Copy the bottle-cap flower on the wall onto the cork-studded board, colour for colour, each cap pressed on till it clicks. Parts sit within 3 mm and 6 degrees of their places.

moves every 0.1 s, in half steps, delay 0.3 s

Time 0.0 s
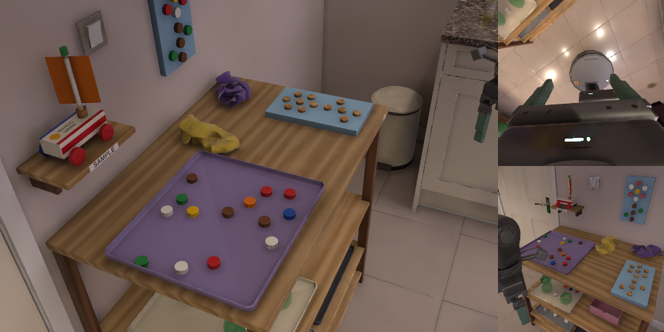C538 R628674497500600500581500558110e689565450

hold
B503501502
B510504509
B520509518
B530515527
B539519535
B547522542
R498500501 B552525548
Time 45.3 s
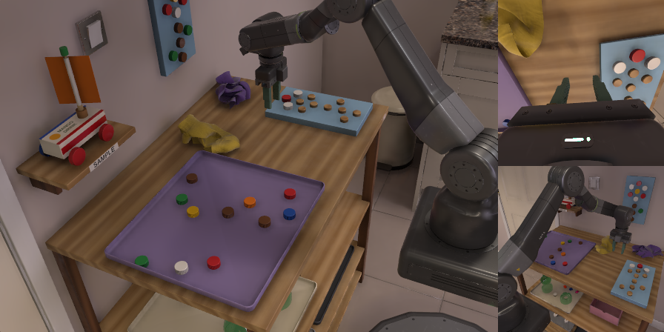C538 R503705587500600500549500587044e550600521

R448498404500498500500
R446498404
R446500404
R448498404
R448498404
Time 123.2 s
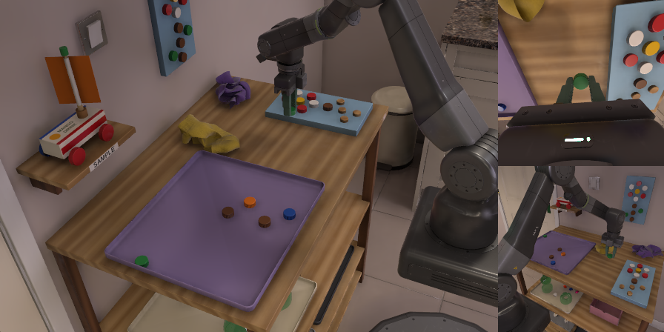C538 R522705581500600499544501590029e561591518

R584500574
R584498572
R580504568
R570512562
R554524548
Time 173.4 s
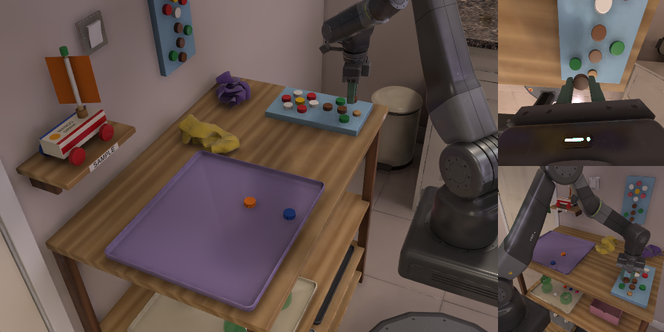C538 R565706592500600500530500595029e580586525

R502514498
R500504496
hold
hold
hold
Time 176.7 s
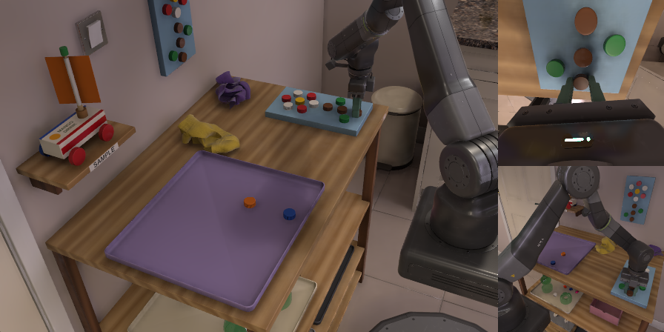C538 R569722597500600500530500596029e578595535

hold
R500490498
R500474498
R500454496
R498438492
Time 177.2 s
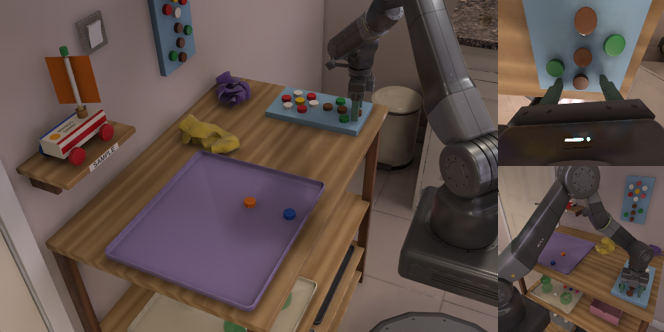C538 R569722597500600499530501596070e579594534

R492426480
R484418462
R476424442
R468440426
R464454416
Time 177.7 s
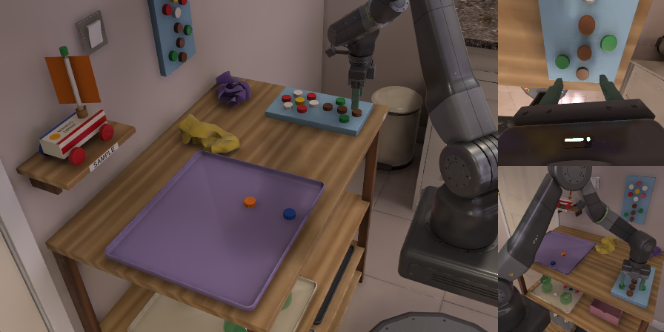C538 R568707594500600500530500596070e581585524

R462462410
R464466416
R468472430
R476480446
R484486462
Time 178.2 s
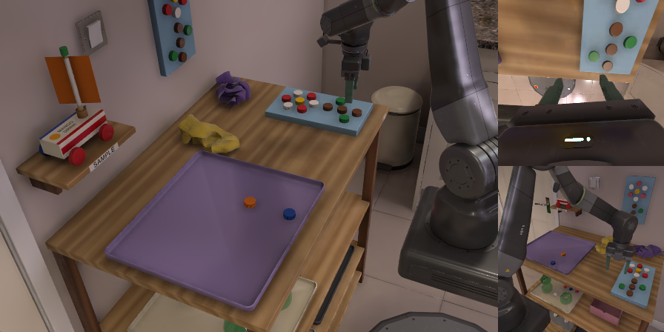C538 R558693573500600500530500596070e583575504

R492490476
hold
hold
hold
hold
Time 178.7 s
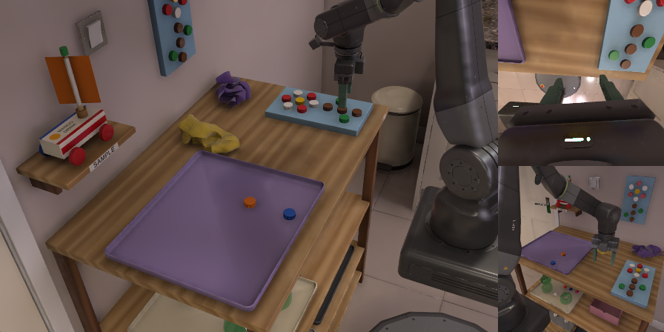C538 R553688562500600500530500596070e584572497

hold
hold
hold
hold
hold
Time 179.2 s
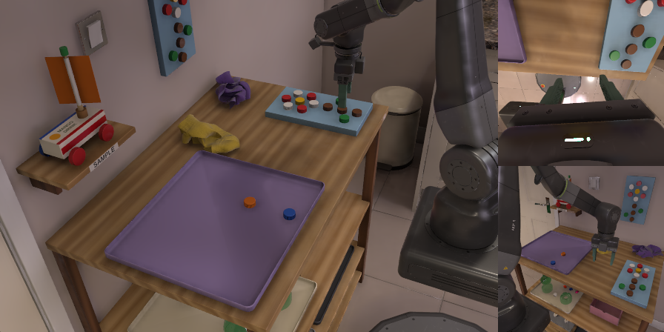C538 R554688563500600499530500596070e584572497

hold
hold
hold
hold
hold
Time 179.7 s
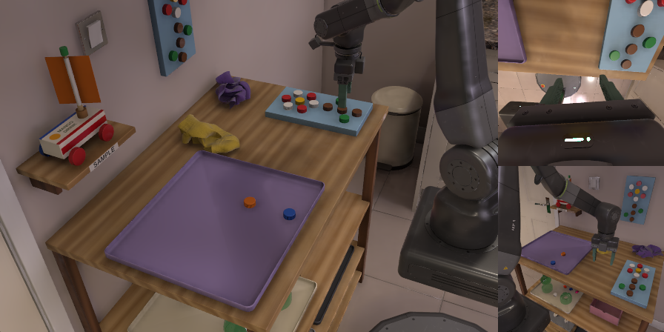C538 R554688563500600499530500596070e584572497

done
